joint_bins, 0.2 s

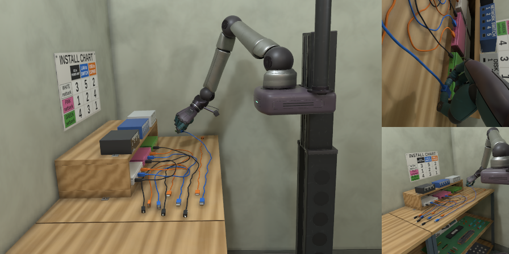R joints 59 64 13 96 -105 -38 -18, 494 -279 79, 50 -26 -82, 46 89 0, 4, tips 18 33 106, 18 59 108, 7 45 63, -10 43 56, -22 41 51. Torso joints 848. Base. Camera 341 1432 496, 5 -97 -22, -100 -4 -5

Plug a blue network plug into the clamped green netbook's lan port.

117 132 120 115 105 109 137 0 127 126 129 127 130 129 128 128 128 128 128 128 128 128 128 128 128 128 128
